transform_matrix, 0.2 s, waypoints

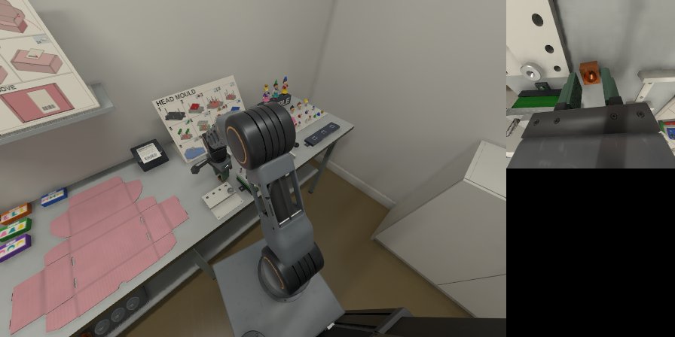R 488 43 37, 0 0 -100, 94 34 0, 34. Base. Head -27 49. Camera 9 131 611, 58 -30 -76, -45 -89 0
matrix: -0.344 0.939 0.000 0.488 0.939 0.344 0.004 0.043 0.004 0.002 -1.000 0.037; gripper: 0.034
base: 0.000 0.000 0.000
head: -0.468 0.858

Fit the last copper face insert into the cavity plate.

matrix: -0.344 0.939 -0.002 0.488 0.939 0.344 -0.004 0.043 -0.003 -0.004 -1.000 0.026
